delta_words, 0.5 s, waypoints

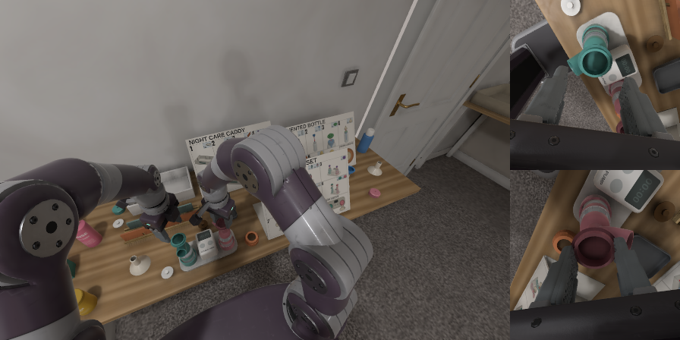R -113 620 363, 1 100 2, -91 0 42, 42. L -256 561 302, 0 100 0, 23 0 97, 58. Base. Camera 811, 0 71 70, 100 0 0

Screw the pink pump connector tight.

R left 1 down 4 near 1 tipnear 1 cw 66 tipleft 2 close 10 L right 0 tipaway 0 B500500500
